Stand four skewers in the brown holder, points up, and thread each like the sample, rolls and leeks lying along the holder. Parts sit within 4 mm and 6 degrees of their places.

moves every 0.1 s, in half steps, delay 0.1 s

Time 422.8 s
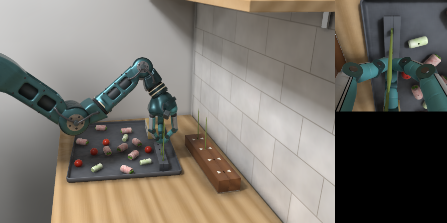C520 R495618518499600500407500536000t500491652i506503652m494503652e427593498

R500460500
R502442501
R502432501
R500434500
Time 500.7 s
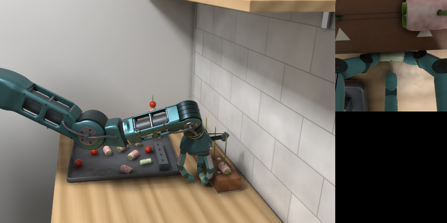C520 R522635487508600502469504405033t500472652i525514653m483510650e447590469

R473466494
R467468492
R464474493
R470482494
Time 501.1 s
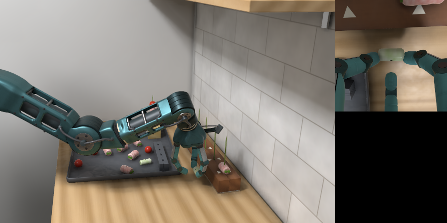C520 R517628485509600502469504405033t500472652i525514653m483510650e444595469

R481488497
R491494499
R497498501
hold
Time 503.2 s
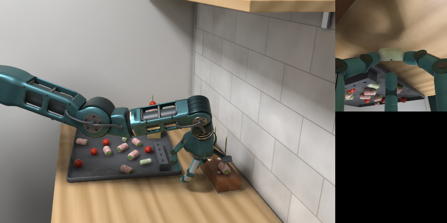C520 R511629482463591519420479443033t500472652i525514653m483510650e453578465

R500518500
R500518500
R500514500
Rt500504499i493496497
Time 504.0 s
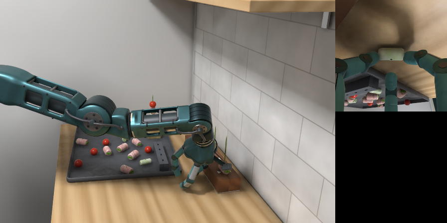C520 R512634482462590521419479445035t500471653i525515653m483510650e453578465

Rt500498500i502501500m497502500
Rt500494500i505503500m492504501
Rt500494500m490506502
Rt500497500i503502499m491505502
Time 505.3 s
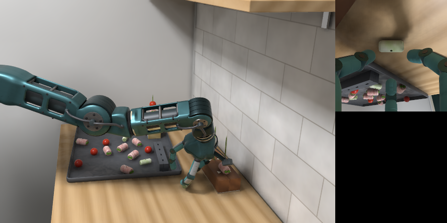C520 R512628482463591520419479445053t500465652i530518652m470517652e453578465

R509486451480472487500t500505500i495497500
R517508425473454479500t500505500i496498500m504498500
R525516406465440474500t500505500i496498500m504498500
R531514400460434473500t500504500m504498500
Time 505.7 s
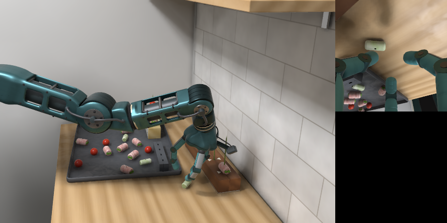C520 R514624471470595501430479432042t500471652i525515652m474515652e454576464

R536506404457430474500t500502499i497498499m503498499
R541498412457428478500t500506498i492496497m508495497
R544492421457426481500t500501500i499499500m501499500
R548486433458426484500t500503499i496498499m504498499
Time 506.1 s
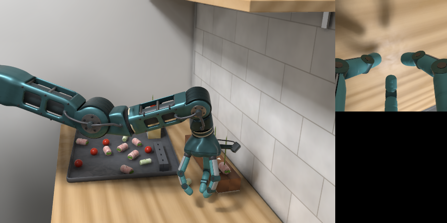C520 R522626450498593463465465413032t500475652i521512651m479512651e453578462

R547482445457426485500t500497502i503502502m497502502
R545476458456424490500t500498501m498501501
R543474471457424493500
R542474488457424495500
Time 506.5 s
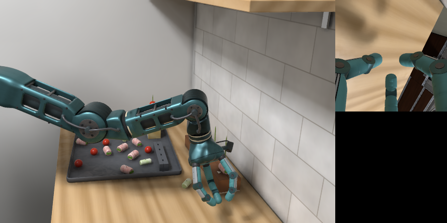C520 R533621437534576445508439421031t500475652i521512652m479512652e451582461

R536476500457424500500
R532478514456424504500
R526482525457426507500
R519486537456428511500
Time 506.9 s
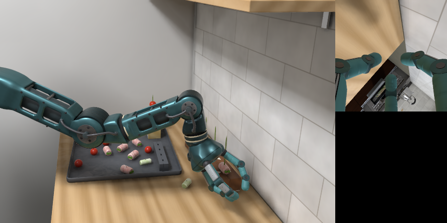C520 R542616436564559452543420459033t500475653i522512653m478512652e449586463

R512488547455428513500
R504496555454428517500
R496500560454430522500
R485506565454432525500
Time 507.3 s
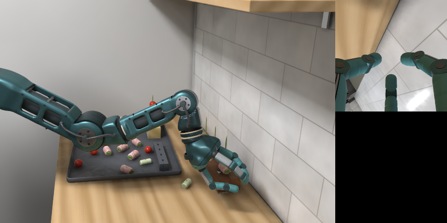C520 R545613446580554473559420514033t500475653i522512653m478512652e447590467

R478510568454432529500
R470516569455434535500
R462516571455436537500
R452518567454440539500
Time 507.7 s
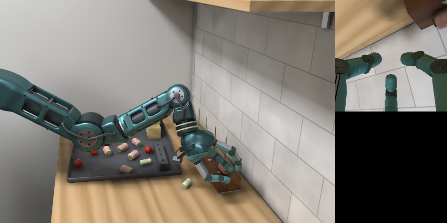C520 R541615460575565493553447566033t500475653i522512653m478512652e445593473

R445518564454442544500
R438516560454444546500
R434514554456448547500
R438512545463458545500
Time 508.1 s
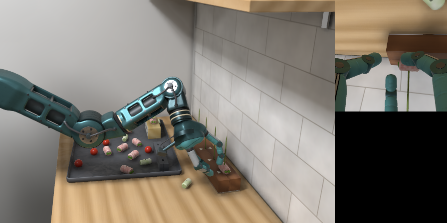C520 R529619474553584496526488596033t500475653i522512653m478512652e443595483

R448512535469468539500
R465518520479480527500
R482522509490490515500
R493516503497496505500
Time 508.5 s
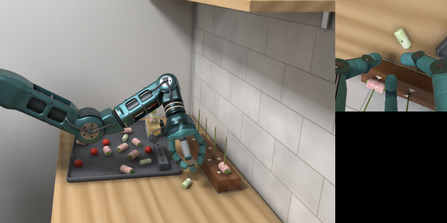C520 R517623482530594486502515599033t500475653i522512653m478512652e441596490

hold
hold
hold
R500506500
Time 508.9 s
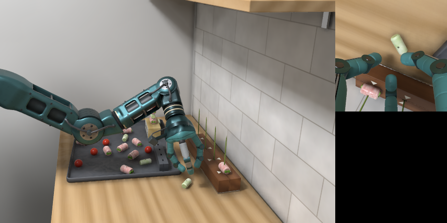C520 R516625482529595485499516599033t500475653i522512653m478512652e440596490

R497514498
R493524496
R492528494
R493528496
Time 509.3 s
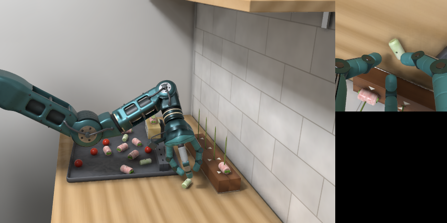C520 R515629481528595485499516599033t500475653i522512653m478512652e439598490

R497528498
R498524499
R500518500t500503500i497498500m502499500
R500512500t500509500i492496500m507496500
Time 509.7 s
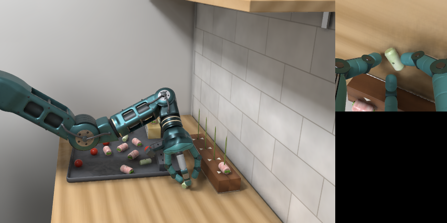C520 R514634481529595485500516599033t500475653i522512653m478512652e437601489

R500506500t500512500i489494500m510494500
Rt500506500i495497500m505497500
Rt500502498i495497497m504498498
Rt500504496i491495494m507496495
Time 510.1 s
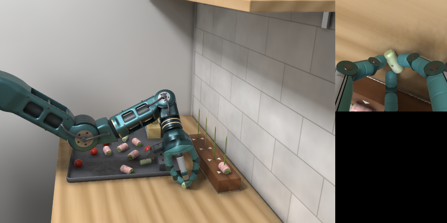C520 R514635481529595485500516599019t500483653i517510654m484509653e437601489

Rt500506496i488493493m509495494
Ri489494494
R500490500t500506498i488493494m509495496
R500474500
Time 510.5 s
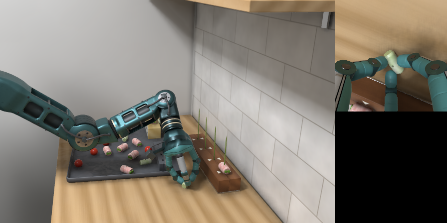C520 R514635481528595485500516599016t500485651i516509652m486508651e437601489

R509444501500494500500
R519418501500486500500
R537400503500472500500
R553394504502460501500
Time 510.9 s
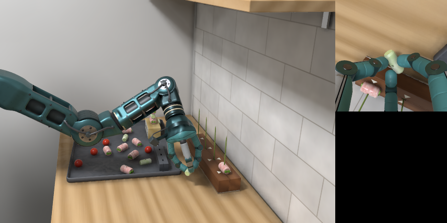C520 R517622481530595487492516598015t500486651i516509653m487507651e440597489

R569392505501450503500
R576394505499444502500
R575398507500444500500
R570408507502446501500
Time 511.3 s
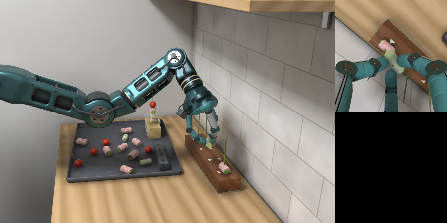C520 R532599483530595498456515589014t500486651i516509653m488507651e449582488

R559438506503456499500
R544470503501468498500
R525502502501480498500
R512518503
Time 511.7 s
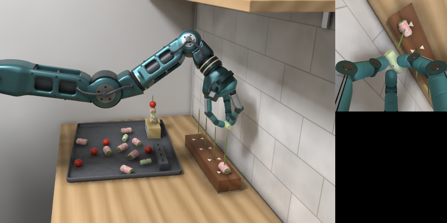C520 R543588484529596507432515572014t500487651i516510653m488507651e456565483

R503520502
hold
hold
hold
